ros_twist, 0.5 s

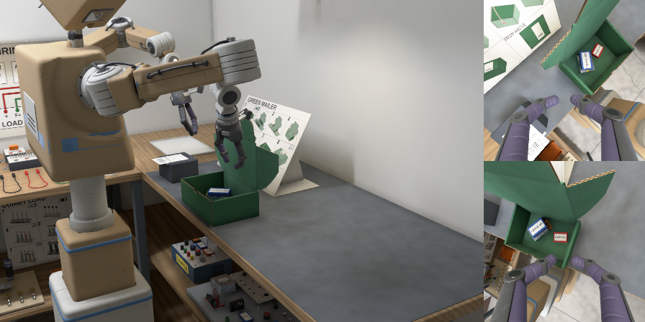R 375 -176 196, 21 31 -93, 28 -93 -25, 24, tips 0 -21 145, 0 19 145. L 399 147 213, 16 -33 -93, -67 -73 14, 17, tips 0 17 144, 0 -16 144. Base. Camera -288 -1464 659, 45 84 -30, 88 -48 -2

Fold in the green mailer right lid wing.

right_twist: {linear: {x: 0.084, y: -0.016, z: 0.042}, angular: {x: 0.25, y: 0.48, z: -1.06}}
right_gripper: {position: 0.024}
right_thumb: {thumb_x: 0.000, thumb_y: -0.007, thumb_z: 0.003}
right_index: {index_x: 0.000, index_y: 0.010, index_z: 0.005}
left_twist: {linear: {x: 0.126, y: -0.065, z: 0.053}, angular: {x: -0.05, y: 0.14, z: -0.29}}
left_gripper: {position: 0.025}
left_thumb: {thumb_x: 0.000, thumb_y: 0.014, thumb_z: 0.005}
left_index: {index_x: 0.000, index_y: -0.016, index_z: 0.007}
cmd_vel: {linear: {x: 0.000, y: 0.000}, angular: {z: 0.000}}
